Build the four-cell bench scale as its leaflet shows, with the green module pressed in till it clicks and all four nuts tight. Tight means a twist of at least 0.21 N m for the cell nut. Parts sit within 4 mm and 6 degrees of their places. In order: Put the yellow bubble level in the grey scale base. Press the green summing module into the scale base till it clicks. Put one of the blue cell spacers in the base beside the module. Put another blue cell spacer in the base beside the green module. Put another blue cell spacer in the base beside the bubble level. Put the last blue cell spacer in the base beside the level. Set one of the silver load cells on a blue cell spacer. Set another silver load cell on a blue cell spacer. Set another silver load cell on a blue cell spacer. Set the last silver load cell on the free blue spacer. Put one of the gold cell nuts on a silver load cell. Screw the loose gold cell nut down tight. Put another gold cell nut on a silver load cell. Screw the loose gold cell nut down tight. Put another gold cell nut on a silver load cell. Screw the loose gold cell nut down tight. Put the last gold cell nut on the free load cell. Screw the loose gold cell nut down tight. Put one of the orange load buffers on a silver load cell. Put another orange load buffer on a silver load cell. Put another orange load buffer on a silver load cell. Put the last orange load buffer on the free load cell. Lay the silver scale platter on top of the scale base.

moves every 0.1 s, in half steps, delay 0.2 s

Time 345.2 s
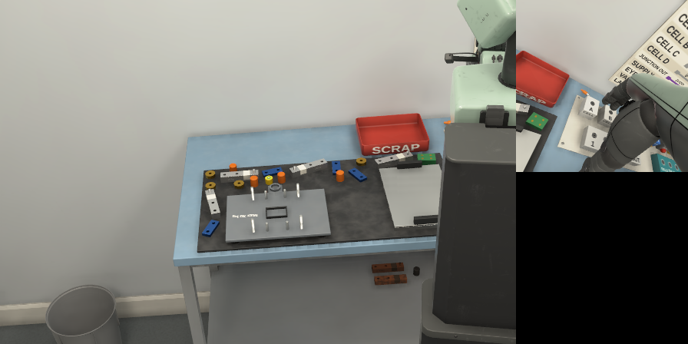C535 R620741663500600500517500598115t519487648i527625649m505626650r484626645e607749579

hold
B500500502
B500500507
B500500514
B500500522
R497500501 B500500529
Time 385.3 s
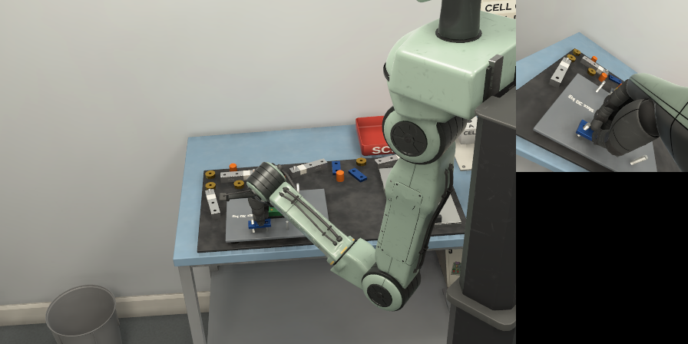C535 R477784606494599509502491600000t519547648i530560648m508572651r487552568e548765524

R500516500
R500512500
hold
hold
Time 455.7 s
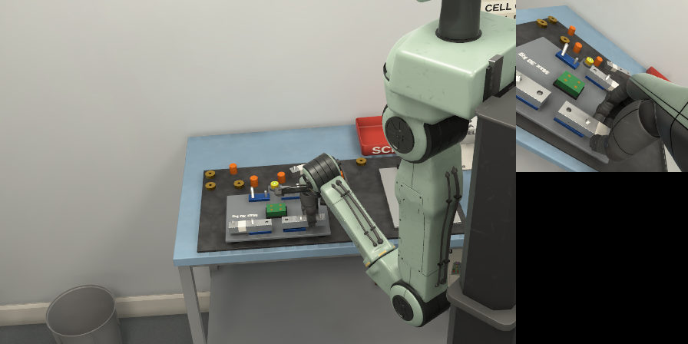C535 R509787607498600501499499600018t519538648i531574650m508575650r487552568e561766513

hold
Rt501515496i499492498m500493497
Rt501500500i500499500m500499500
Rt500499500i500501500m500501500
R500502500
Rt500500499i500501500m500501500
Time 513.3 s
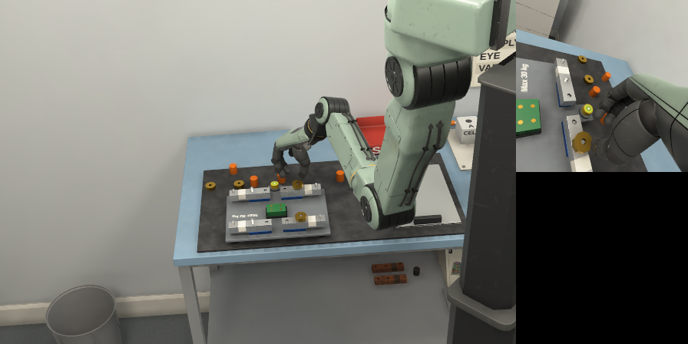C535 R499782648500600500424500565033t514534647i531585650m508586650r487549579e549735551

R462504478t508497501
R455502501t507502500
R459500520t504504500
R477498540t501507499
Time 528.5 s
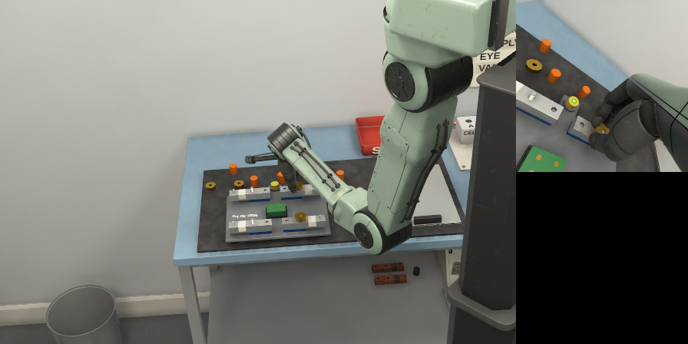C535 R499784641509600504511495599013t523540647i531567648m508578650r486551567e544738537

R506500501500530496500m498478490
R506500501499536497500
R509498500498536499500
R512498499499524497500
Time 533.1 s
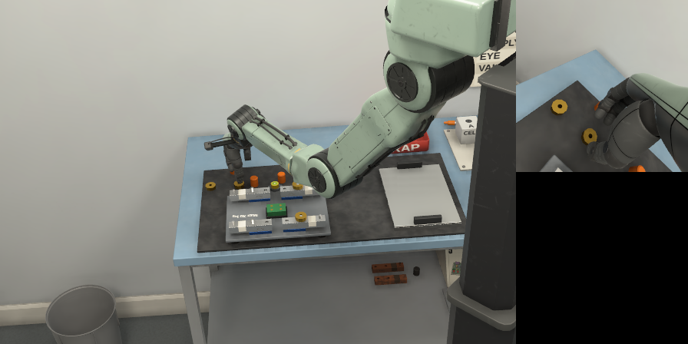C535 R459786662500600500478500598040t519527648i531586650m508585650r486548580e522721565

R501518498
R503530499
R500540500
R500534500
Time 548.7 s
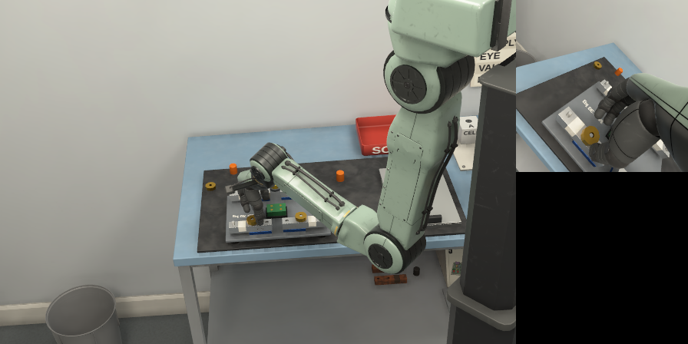C535 R472783609500600500469500595041t515525649i531586650m509585650r486548580e548740525

R477500540t502504500
R501498549t500505500
R525498545t498504500
R544500519
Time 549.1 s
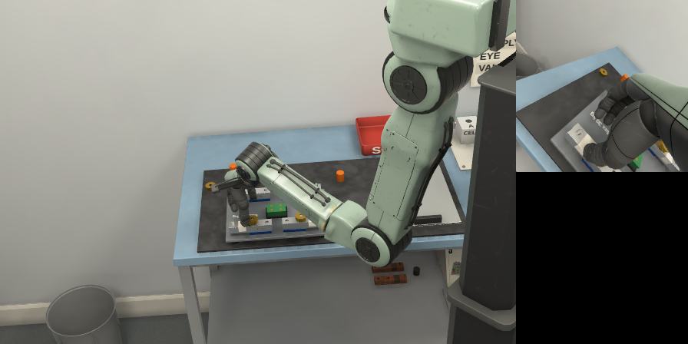C535 R464783613500600499470501595043t523523649i531586650m509585650r486548580e542739531

R550500488t494501499
R536502466t496498500
R515502454t496493500
R494502453t499491501
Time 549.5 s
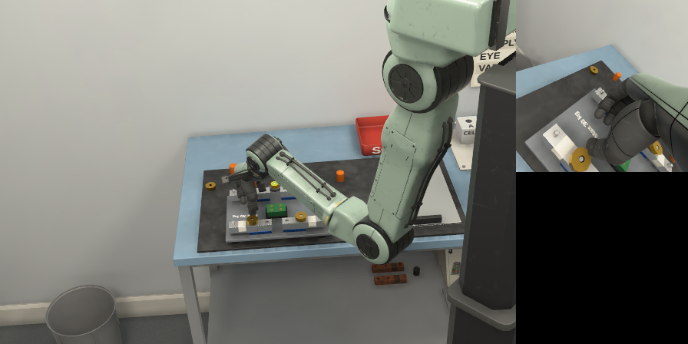C535 R471782618500600500470500595033t522534648i531586650m509585650r486548580e545739530

R475504459t502490501
R462504482t505492502
R456502504t506497501
R464500525t504500501
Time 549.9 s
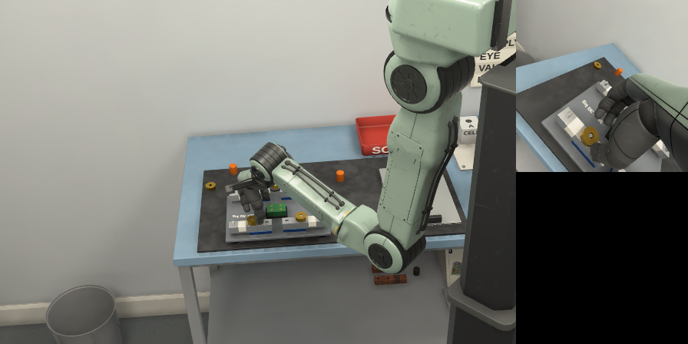C535 R472783609500600500470500595041t514525648i531586650m509585650r486548580e548740526

R477498538t503504500
R502498547t501506500
R525498545t499506499
R544500519t495506499
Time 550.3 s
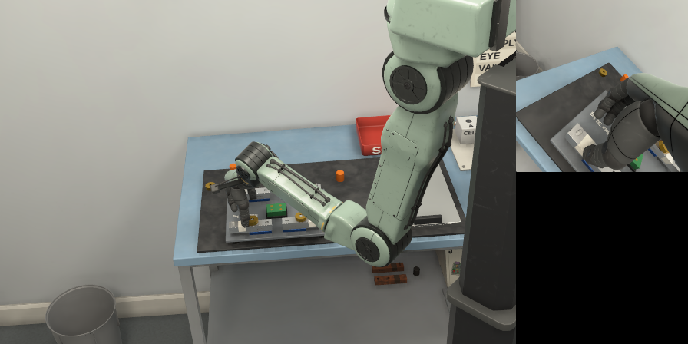C535 R464783613500600499470501595046t522520650i531586650m509585650r486548580e542739531

R552500489t492503499
R539502465t494499500
R516502452t496495501
R491502454t500495501
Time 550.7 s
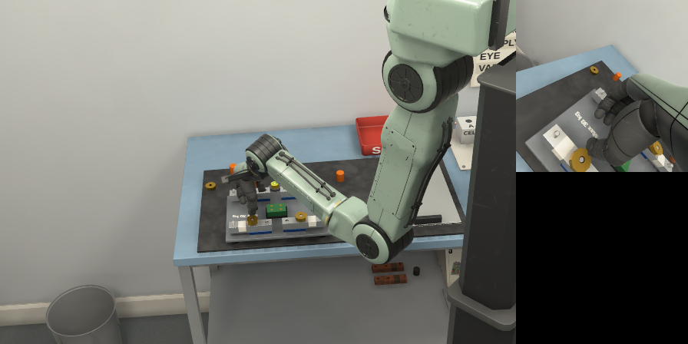C535 R470782619500600499470501595035t523531648i531586650m509585650r486548580e545739530

R476504462t503494501
R463502485t505497501
R458500504t506500500
R464498525
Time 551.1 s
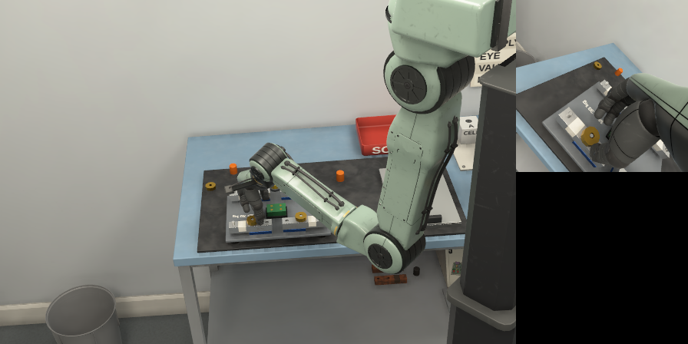C535 R472783609500600500469500595041t515525649i531586650m509585650r486548580e548740526

R477500540t503505499
R499500548t500507499
R525500545
R544500519t497504500
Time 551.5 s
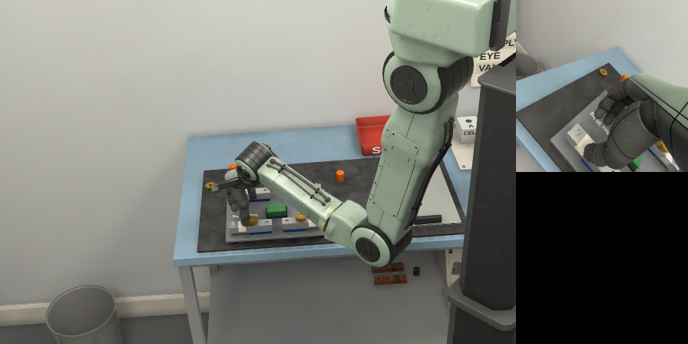C535 R464783613500600499470501595044t523522649i531586650m509585650r486548580e542739531

R550498488t497501500
R536500466t497498500
R514500456t498493501
R491502454t500492501
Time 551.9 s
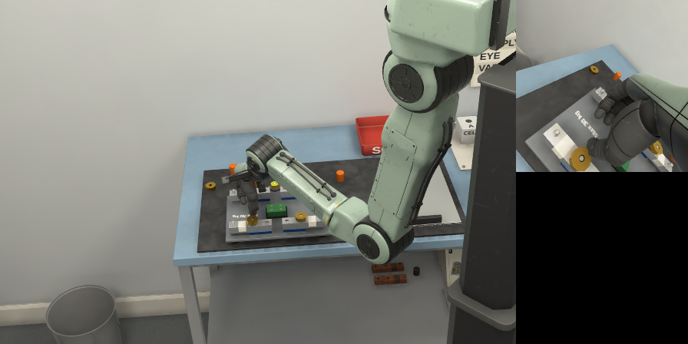C535 R472783618500600499470500595033t521533648i531586650m509585650r486548580e545739530

R478506458t503491502
R482506474t505495501
R494504484500498500500t504499501
R502502486505486503500t501502500
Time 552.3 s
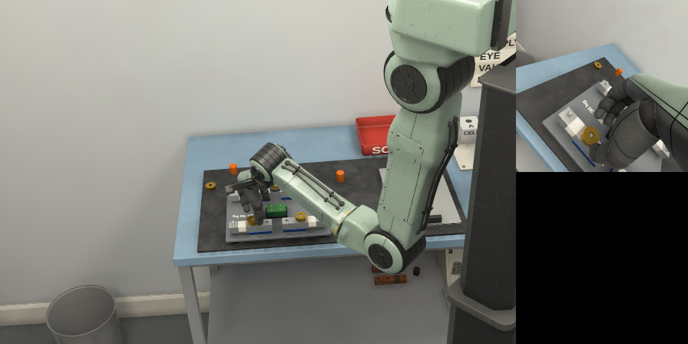C535 R472783609500600500469500595041t517525648i531586650m509585650r486548580e549740525

R506502487508472506500t500503500
R506502492503460508500
R503500499496454509500
R501500503494452508500
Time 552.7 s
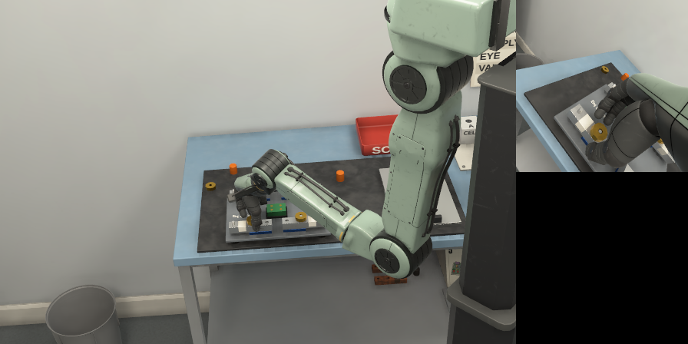C535 R471783606498600503459496591041t520525649i531586650m509585650r486548580e552741522

R501500503497456507500
R501500503495464506500
R502500501496478505500
R502498501499492502500
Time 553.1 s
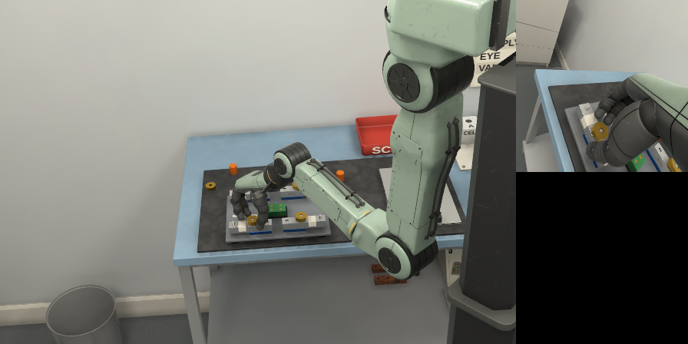C535 R471784605492600499430495572040t520526649i531586650m509585650r486548580e554741522

R500500500
hold
Rt500502499m500499500
Rt500506499i500496500m500496500
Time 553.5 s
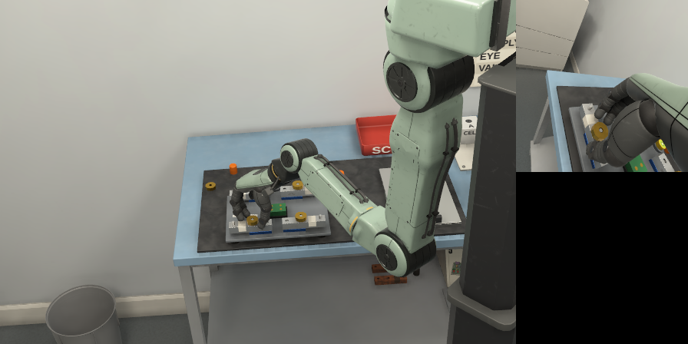C535 R472783605491599496424495564040t520526649i531586650m509585650r486548580e553741523

Rt500505500m500495500
Ri500496500m500495500
Rt500503500i500496500m500495500
Rt500504500i500496500m500495500
Rt499504500i500496500m499500500
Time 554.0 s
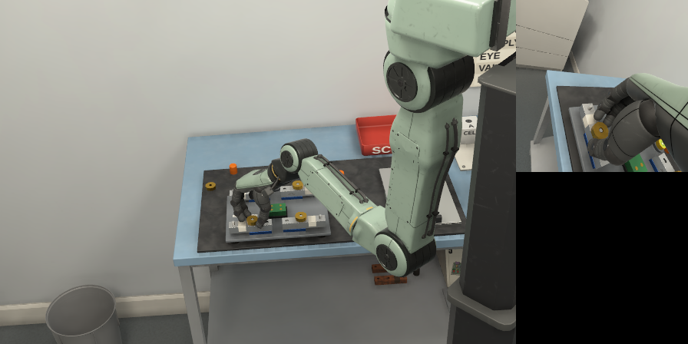C535 R472783606491599496424495565030t520532649i531582650m509581650r486548580e553741523

R500500500t499504500i500496500m500501500
Rt500499500i500496500
Ri500496500
Rt500503499i499499499m500498499
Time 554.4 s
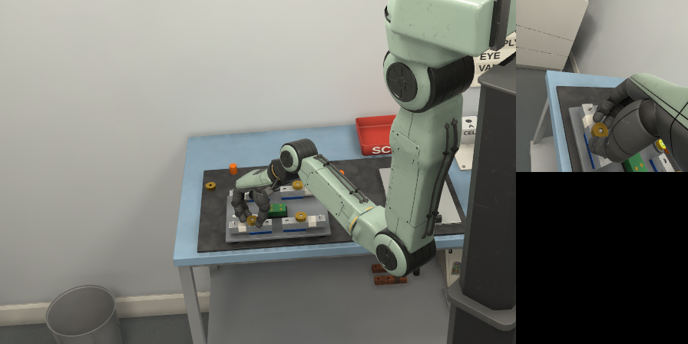C535 R471783606491599496424495565023t520535649i531577650m508579650r486548580e553741523

Rt501512497i499496498m499494498r500500497
R500500500t501515496i499495498m499493498r500500496
Rt501516495i499493498m500493497
Rt501518495i499491498m500492497r500500497
R499498502501510498500t501520494m500491496r500500497
